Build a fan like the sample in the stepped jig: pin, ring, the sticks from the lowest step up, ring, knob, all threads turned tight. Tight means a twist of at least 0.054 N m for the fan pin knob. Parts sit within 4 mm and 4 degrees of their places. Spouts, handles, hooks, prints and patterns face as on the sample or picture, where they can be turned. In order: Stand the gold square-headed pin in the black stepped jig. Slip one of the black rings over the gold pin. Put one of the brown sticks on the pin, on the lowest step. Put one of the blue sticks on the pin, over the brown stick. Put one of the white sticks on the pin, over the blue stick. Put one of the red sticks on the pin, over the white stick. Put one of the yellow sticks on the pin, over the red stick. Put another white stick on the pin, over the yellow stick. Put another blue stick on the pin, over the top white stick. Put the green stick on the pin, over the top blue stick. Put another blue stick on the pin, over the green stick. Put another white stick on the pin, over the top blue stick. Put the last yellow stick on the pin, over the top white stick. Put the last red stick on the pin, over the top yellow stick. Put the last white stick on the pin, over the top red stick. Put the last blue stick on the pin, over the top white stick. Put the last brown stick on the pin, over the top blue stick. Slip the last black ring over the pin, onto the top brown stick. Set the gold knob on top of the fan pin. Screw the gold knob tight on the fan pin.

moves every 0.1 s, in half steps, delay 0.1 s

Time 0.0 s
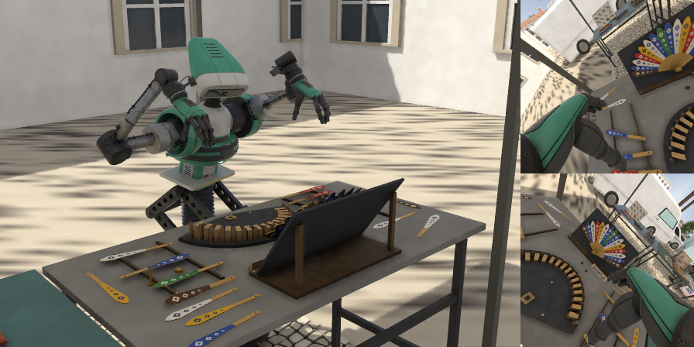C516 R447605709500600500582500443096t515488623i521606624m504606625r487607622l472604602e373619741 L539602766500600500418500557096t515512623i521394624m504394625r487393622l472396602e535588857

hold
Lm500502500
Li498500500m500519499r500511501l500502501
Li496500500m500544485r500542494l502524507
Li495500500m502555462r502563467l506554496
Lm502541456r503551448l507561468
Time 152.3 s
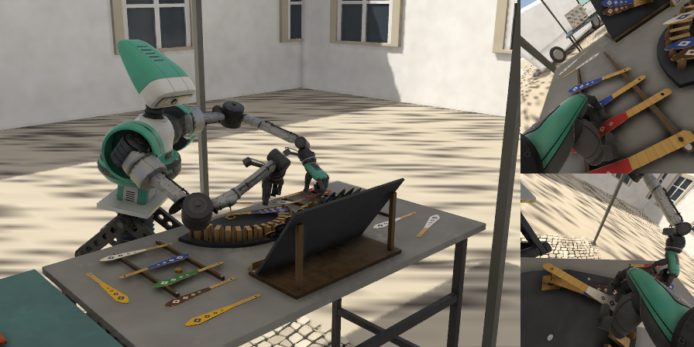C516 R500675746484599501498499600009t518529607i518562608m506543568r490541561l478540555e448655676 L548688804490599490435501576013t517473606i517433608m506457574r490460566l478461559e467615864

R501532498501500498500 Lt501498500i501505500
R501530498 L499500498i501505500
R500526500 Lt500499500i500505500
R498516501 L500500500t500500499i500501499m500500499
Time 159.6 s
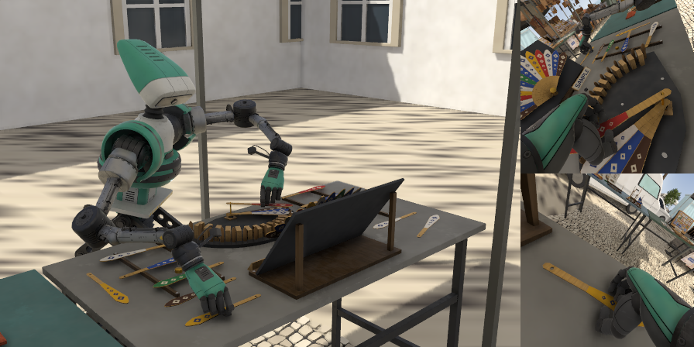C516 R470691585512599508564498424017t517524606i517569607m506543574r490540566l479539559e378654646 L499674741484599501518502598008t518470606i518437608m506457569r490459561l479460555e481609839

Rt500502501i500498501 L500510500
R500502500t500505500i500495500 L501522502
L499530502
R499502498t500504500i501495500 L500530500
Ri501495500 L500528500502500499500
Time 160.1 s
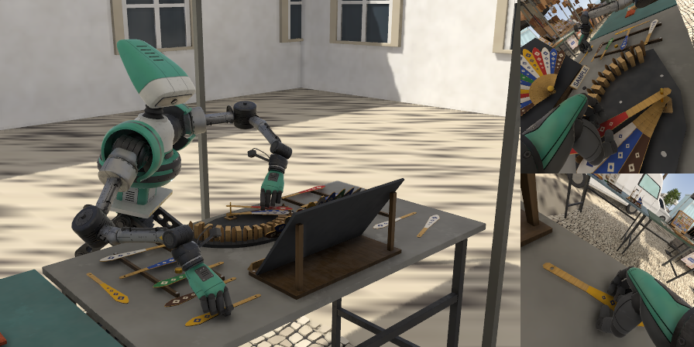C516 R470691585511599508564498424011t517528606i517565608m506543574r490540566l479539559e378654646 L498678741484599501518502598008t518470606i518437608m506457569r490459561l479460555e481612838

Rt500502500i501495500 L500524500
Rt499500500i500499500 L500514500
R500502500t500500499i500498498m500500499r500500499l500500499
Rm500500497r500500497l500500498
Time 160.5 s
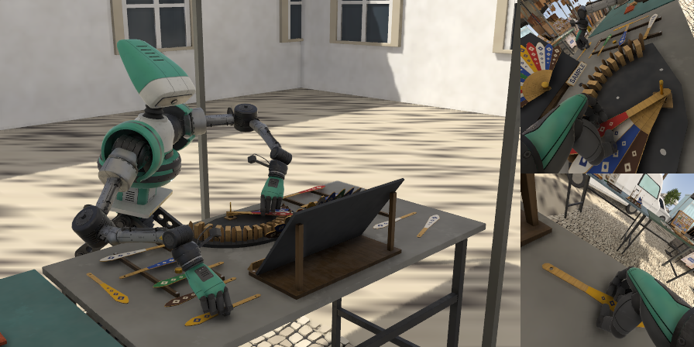C516 R470691585512599508564498424009t518529606i518562608m506543574r490540566l479539559e378654646 L499683741485599502518501598008t518470606i518437608m506457569r490459561l479460555e482614838

Rt500502500i500496499l500500497
Rm500500497r500500497
hold
R500498500m500501498r500501498l500501498 Lt499499500
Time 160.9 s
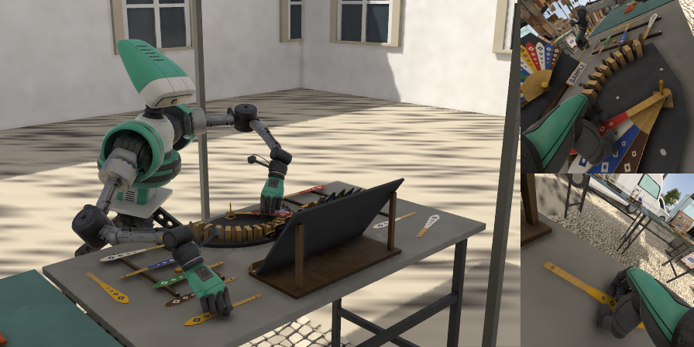C516 R470691585512599508564498423009t518529607i518562609m506543570r490540562l479539557e378654646 L498683741485599502518501598008t518470606i518437608m506457569r490459561l479460555e482614838

R500480500 Li500501500
R500452500 L500502500t500501500i500499500
R499414502 Li500498500
R491390511500496500500 L500498500t500503500i500498500
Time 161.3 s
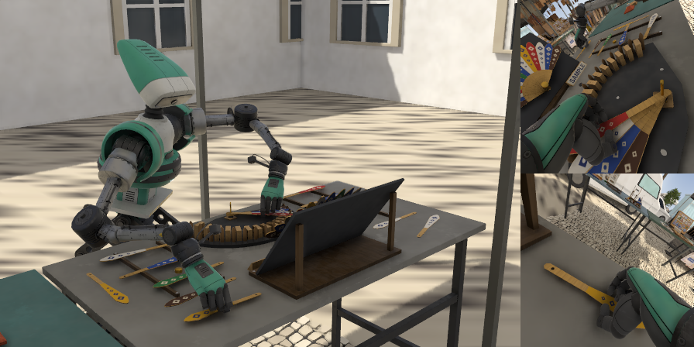C516 R470685585512599508564498423009t518529607i518562609m506544569r490541561l478540555e378652645 L499683741485599502518501598009t517470607i518437608m506457569r490459561l479460555e482614838

R470398535501482502500 L500478500t500505500i500495500m500500501r500500501l500500501e500486500
R446424562501468502500 L499454502500498500500i499495500m500500503r500500502l500500502e496472507
R426460584501458502500 L501424518499488498500m500500504r500501503e486456531
R418484595502452499500 L504406538499472496500m500500504r500501503l500500502e470442558
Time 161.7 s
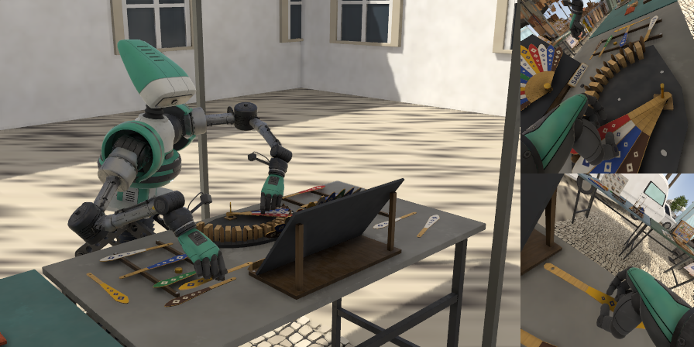C516 R463666594510599509575498434009t518529607i518562609m506544569r490541561l478540555e372654648 L499677741485599502517501599016t518475607i517431608m506457571r490459562l478460556e480609840

R421500606502448501500 L508424566502450491500r500500502e450436584
R435500613501448502500 L509450587503434489500r500500502l500500501e433438597
R459502623501446502500 L509472595503426489500l500500501e422446594
R483502627502444501500 L509478593503426489500
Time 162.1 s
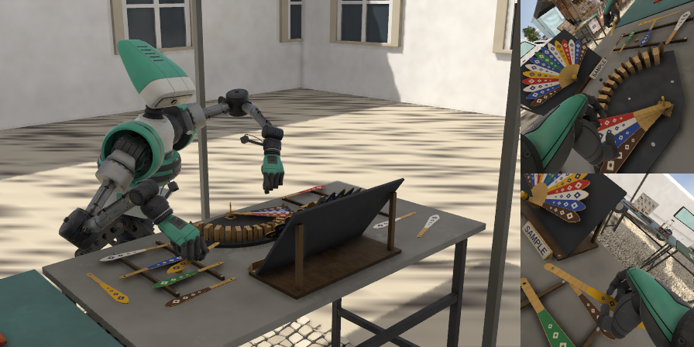C516 R448665616506599511593498464009t518529607i518562609m506544569r490541561l478540555e362661659 L501663755491600498480500598017t518476607i517431608m506457574r490460565l478460558e468596859

R506506629502444501500 L507488581506434490500e437490565
R524504628502448501500 L510486566506444492500l501501501e452504546
R538504626502450501500 L509492547505458495500
R548504624504452499500 L507494533505472496500
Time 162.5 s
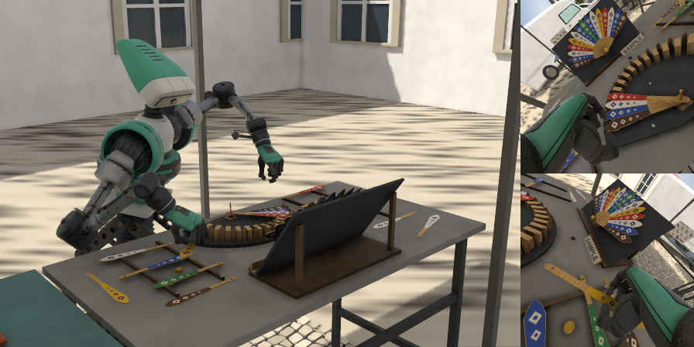C516 R450666642501599513600499500009t518529607i518562609m506544569r490541561l478540555e362663660 L503660771499600498440501580017t517476607i517431608m506457574r490460566l479460559e457595869

R554502622504454499500
R559502619502456499500 L502500506
R561504618502456499500
R562504620502456499500 L500500500500500500500
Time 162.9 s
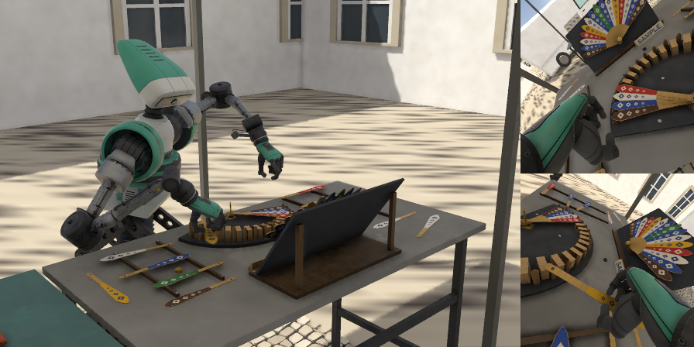C516 R462666666496599513595500532009t518529607i518562609m506544569r490541561l478540555e370659652 L503660774500600500433500575017t517476607i517431608m506457574r490460566l479461559e456595870

R562502620504458499500 L500500500
R559502619504458499500
R554504606504462499500
R547504589501468498500e595482484
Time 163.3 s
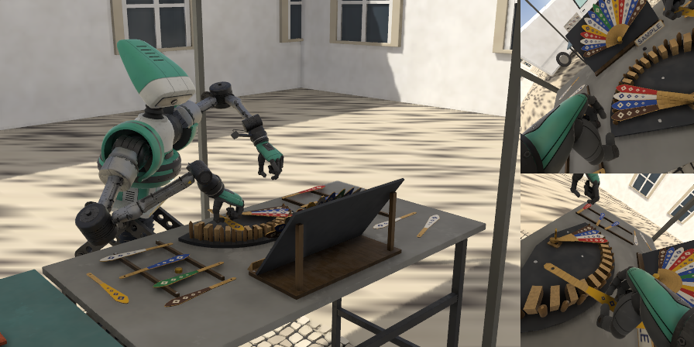C516 R474667690492599511581500559009t518529607i518562609m506544569r490541561l478540555e388646640 L503660774500600500433500574017t517476607i517431608m506457574r490460566l479461559e456595870

R546502585501470498500e603534520
R553502602503464497500e623560547
R560500614501460498500
R561502618501458498500
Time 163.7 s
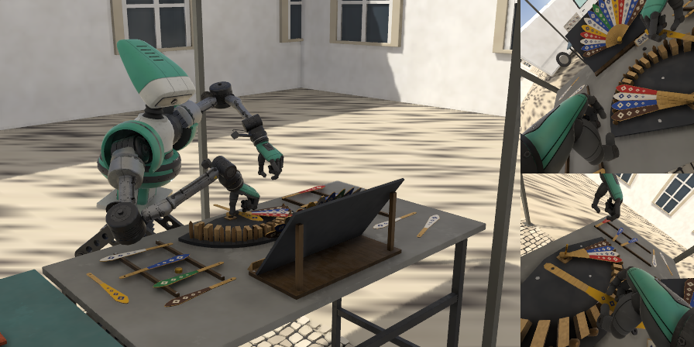C516 R484668708490599510564499576009t518529607i518562609m506544569r490541561l478540555e413655647 L503660774500600500433500575017t517476607i517431608m506457574r490460566l479461559e456595870

R558502613501460498500
R550502598502464499500
R541500582500470500500
R530500558499480498500
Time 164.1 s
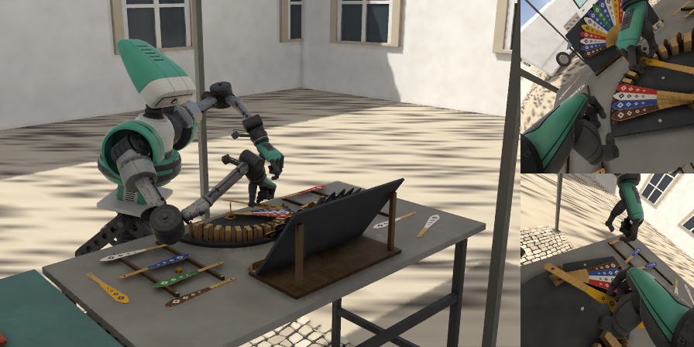C516 R496668730487599507541499591009t518529607i518562609m506544569r490541561l478540555e435657662 L504660774500600500433500575017t517476607i517431608m506457574r490460566l479461559e456595870

R518500537501488498500
R509500516501494498500
hold
hold
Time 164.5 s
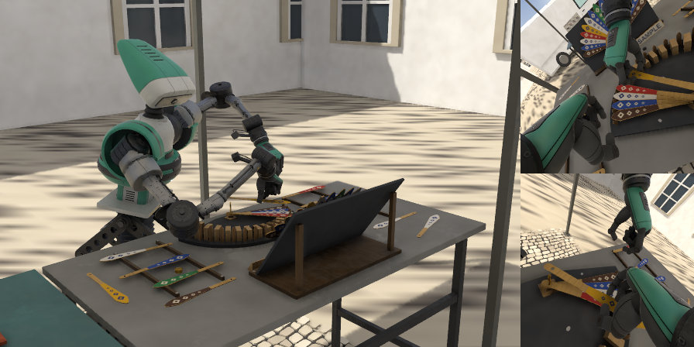C516 R499668737487599505533499594009t518529607i518562609m506544569r490541561l478540555e439657666 L504660774500600500433500575017t517476607i517431608m506457574r490460566l479461559e456595870

hold
R500500500
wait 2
R498510494501498504500
R497518490504496507500
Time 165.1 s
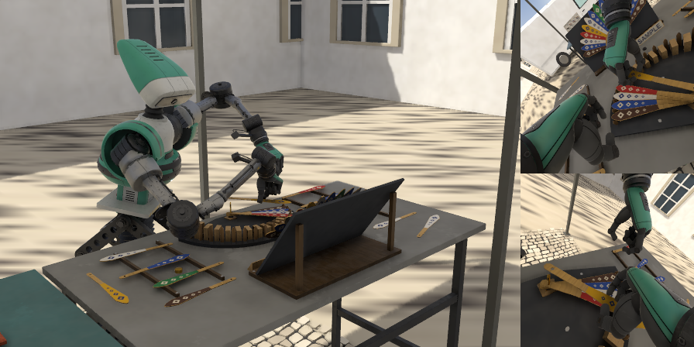C516 R499668737487599506533499594009t518529607i518562609m506544569r490541561l478540555e439657666 L504660774500600500433500575017t517476607i517431608m506457574r490460566l479461559e456595870

R498518492504496505500
R499512498
R499508502
R497508505
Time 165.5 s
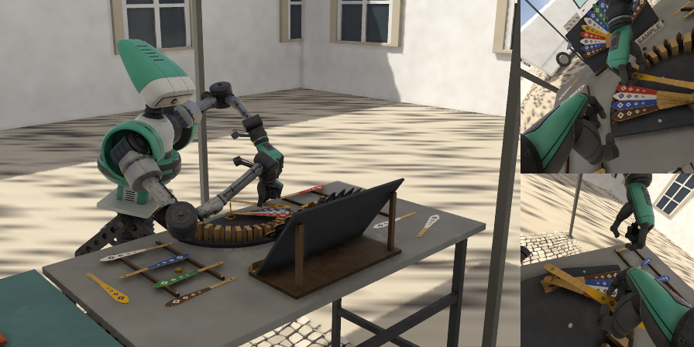C516 R499672735484598507532498595009t518529607i518562609m506544569r490541561l478540555e438658666 L504660774500600500433500575017t518476607i517431608m506457574r490460566l479461559e456595870

R501506502
R501504498
hold
R496500499
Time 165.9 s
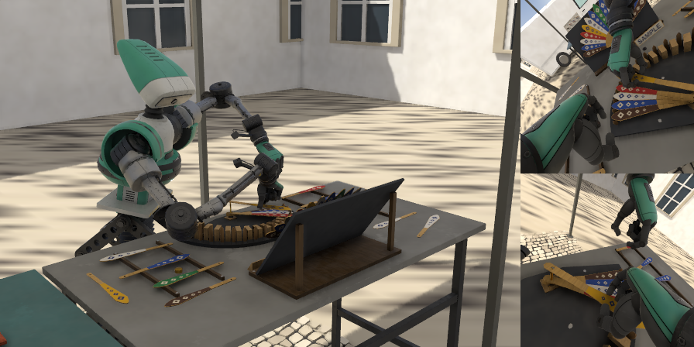C516 R499673735484598507532498595009t518529607i518562609m506544569r490541561l478540555e437659666 L504660774500600500433500575017t517476607i517431608m506457574r490460566l479461559e456595870

R496502501
R499502504
R501502502
hold
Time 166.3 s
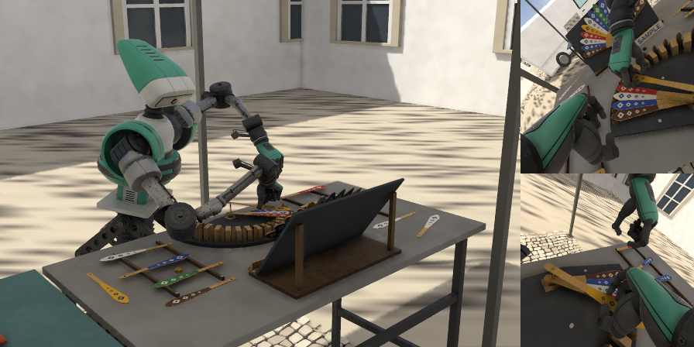C516 R499673736484598507531498595009t518529607i518562609m506544569r490541561l478540555e437659666 L503660774500600500433500575017t517476607i517431608m506457574r490460566l479461559e456595870

R499500498
hold
hold
R500510500
R499520498
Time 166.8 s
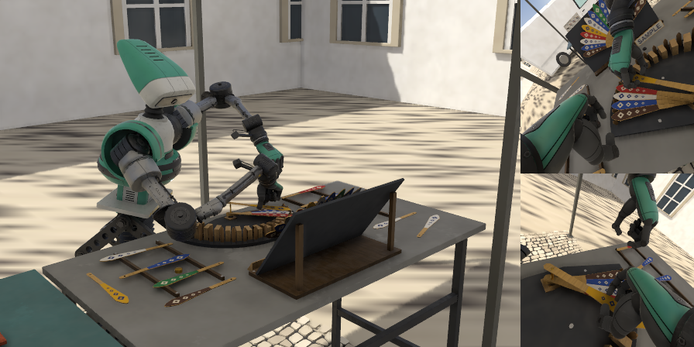C516 R499674736484598507532498595009t518529607i518562609m506544569r490541561l478540555e437659666 L504660774500600500433500575017t517476607i517431608m506457574r490460566l479461559e456595870

R499528498
R499528498
R500526500
R500522500498500499500
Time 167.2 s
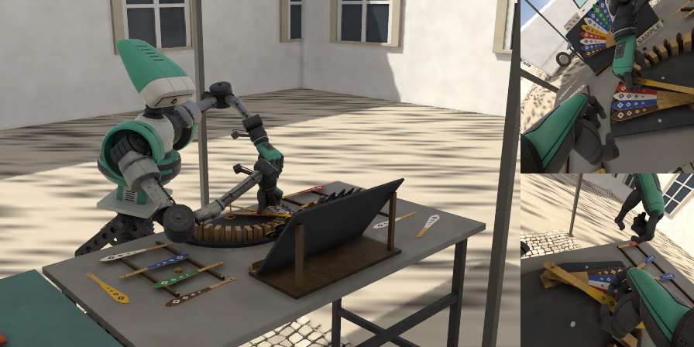C516 R499679735484598507532498595009t518529607i518562609m506544569r490541561l478540555e435661666 L504660774500600500433500575017t517476607i517431608m506457574r490460566l479461559e456595870

hold
R498504501
hold
R500500500
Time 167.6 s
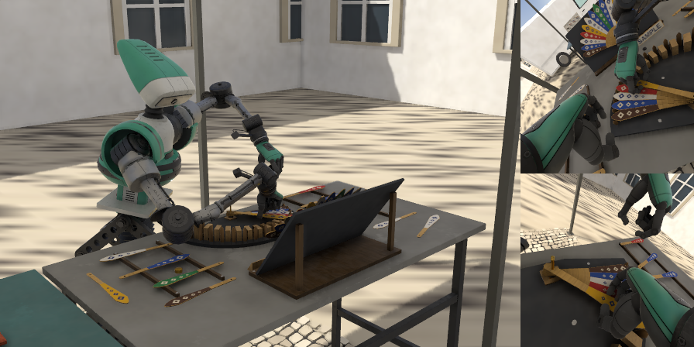C516 R499682735485599506532499595009t518529607i518562609m506544569r490541561l478540555e435661666 L504660774500600500433500575017t517476607i517431608m506457574r490460566l479461559e456595870

Ri500497499
R500500500t500500499i500499500
R500502500t500499500i500501500
Rt500498500
R500496500t500497501i500503500
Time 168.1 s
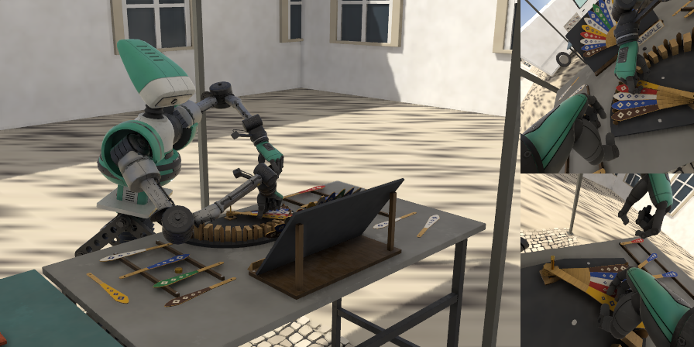C516 R499682735485599506531499595010t518529607i518563609m506544569r490541561l478540555e435661666 L504660774500600500433500575017t517476607i517431608m506457574r490460566l479461559e456595870

R500476500t499494500i499507499m500500502r500500502l500500502
R499452496500504500500t499497499m500499504r500499503
R501426479499518498500m500499504
R501414458499536498500m500500503r500500502l500500502
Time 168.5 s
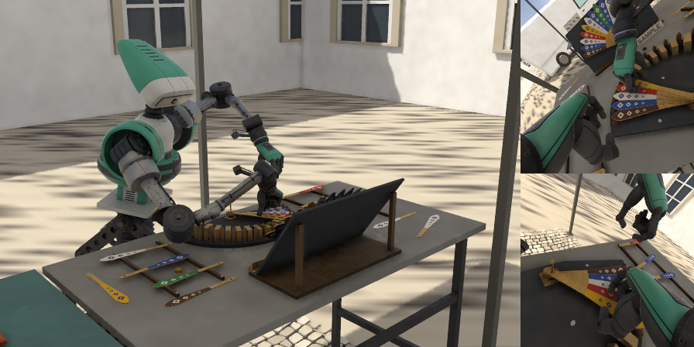C516 R499676735485599506534499594018t517524607i517569608m506543572r490540563l478540557e436659665 L504660774500600500433500575017t517476607i517431608m506457574r490460566l479461559e456595870

R504432437497556497500r500500502
R504464422497572497500m500500501
R506486414495578495500r500500502
R506492414495580495500l501499501
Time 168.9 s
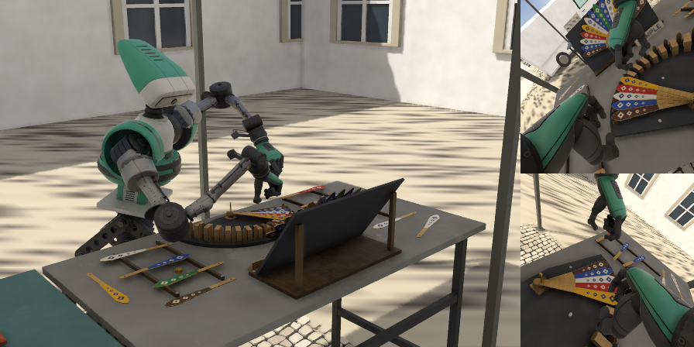C516 R500664721491599510570499572018t517524606i517570608m506544574r491540565l478540558e426655654 L504660774500600500433500575017t517476607i517431608m506457574r490460566l479461559e456595870

R506492414493580498500
R506492415494580500500
R508490415492580500500
R508490415492580500500
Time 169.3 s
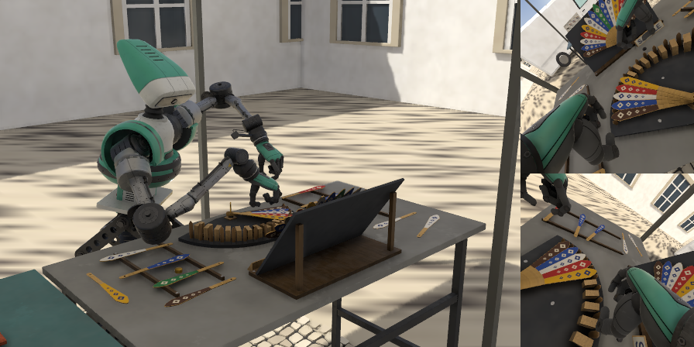C516 R501662703499600508597499523018t517524606i517570608m506543574r491540566l479539559e417652647 L503660774500600500433500575017t517476607i517431608m506457574r490460566l479461559e456595870

R508492415492578500500
R508494417492576502500
R507494428493568504500
R507494440495558504500
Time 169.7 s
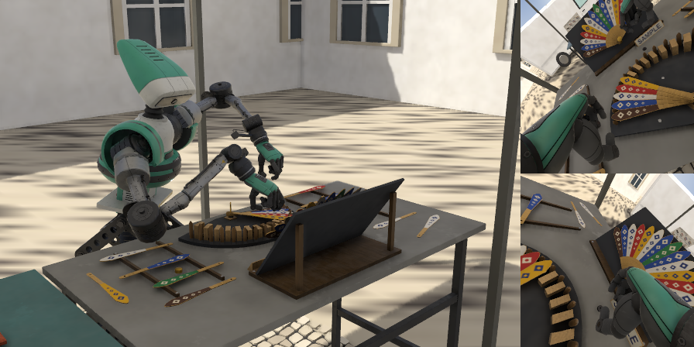C516 R503660686502600503595499469018t517524606i517570608m506543574r491540566l479539559e417650646 L503660774500600500433500575017t517476607i517431608m506457574r490460566l479461559e456595870

R504496455495542504500
R504498470497528503500
R502500485499516502500
R499500496
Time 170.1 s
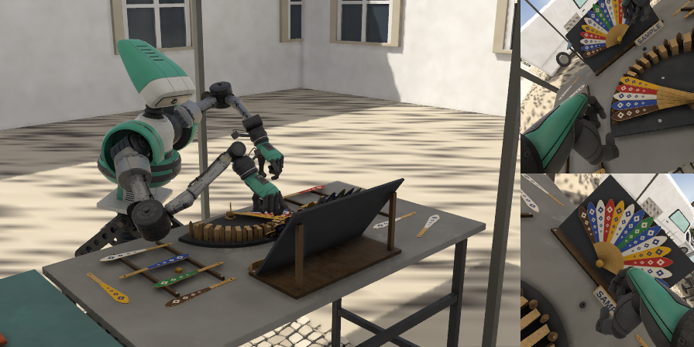C516 R503660677500600501583500444018t517524606i517570608m506543574r491540566l479539559e420650647 L504660774500600500433500575017t517476607i517431608m506457574r490460566l479461559e456595870

R498500501498500501500
hold
hold
B503504500
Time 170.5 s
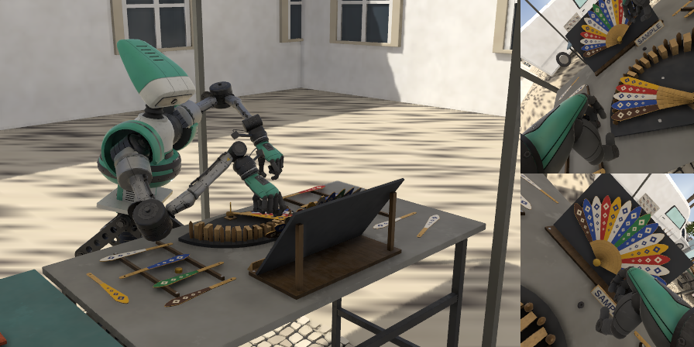C516 R503660677500600500582500443018t517524606i517570608m506543574r491540566l479539559e420650647 L503660774500600500433500575017t517476607i517431608m506457574r490460566l479461559e456595870

B509512500
B516521500
B522530499
B527537499
